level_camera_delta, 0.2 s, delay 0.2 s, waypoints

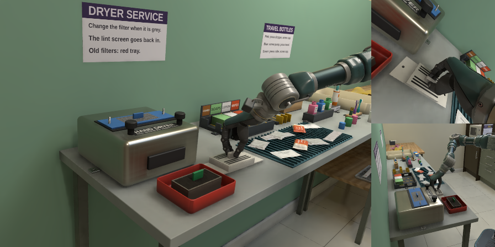R 161 333 823, 0 100 1, -69 0 72, 5, tips 15 36 124, 23 56 125, 7 55 125, -10 40 63, -21 40 57. Base. Camera 372, 2 30 95, 100 -8 0

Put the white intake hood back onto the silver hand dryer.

R500430500500500500495t501517494i499494498m499491496r500500496l500500497 B501500500
